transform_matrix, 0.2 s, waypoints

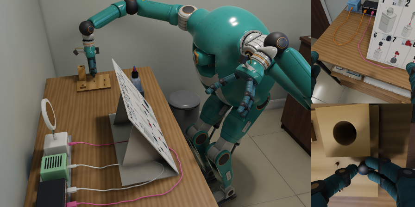R 576 -385 842, 2 7 -100, -29 -96 -7, 12, tips 0 -16 146, 12 12 147, -12 14 146. L 393 434 1056, 79 4 -61, 3 -100 -3, 126, tips 0 75 145, 12 -74 147, -12 -74 147. Base. Camera 932 1006 1542, -39 -74 -55, -88 47 -2
right matrix: 0.958 -0.285 0.022 0.576 -0.286 -0.956 0.068 -0.385 0.002 -0.072 -0.997 0.842; gripper: 0.012; thumb: 0.000 -0.016 0.146; index: 0.012 0.012 0.147; middle: -0.012 0.014 0.146
left matrix: 0.607 0.027 0.794 0.393 -0.006 -0.999 0.039 0.434 0.795 -0.029 -0.606 1.056; gripper: 0.126; thumb: 0.000 0.075 0.145; index: 0.012 -0.074 0.147; middle: -0.012 -0.074 0.147
base: 0.000 0.000 0.000

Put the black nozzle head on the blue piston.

right matrix: 0.958 -0.285 0.021 0.575 -0.286 -0.956 0.065 -0.366 0.002 -0.069 -0.998 0.883; gripper: 0.000; thumb: 0.000 -0.011 0.144; index: 0.012 0.010 0.145; middle: -0.012 0.011 0.145
base: 0.000 0.000 0.001
